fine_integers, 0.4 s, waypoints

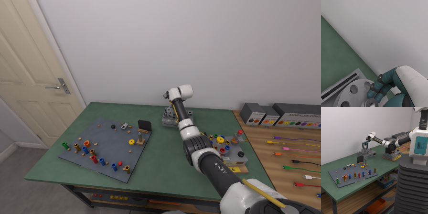R 661 -382 977, 0 0 -100, 97 -23 0, 24, tips 14 26 124, 24 64 125, 6 65 126, -10 43 56, -22 42 51. Base. Head -22 38. Camera 77 -37 1524, 72 -29 -62, -38 -93 0
66080,-38236,97734,-24586,-19553,-33,2369,1437,2582,12442,2424,6398,12508,571,6505,12553,-1014,4312,5634,-2195,4153,5117,0,0,0,-3855,6629

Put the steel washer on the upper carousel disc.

66268,-37772,100734,-24664,-19425,-33,3196,1534,2286,12441,2403,7064,12513,576,7070,12543,-1010,4281,6073,-2195,4053,5518,-1,1,0,-3850,6629
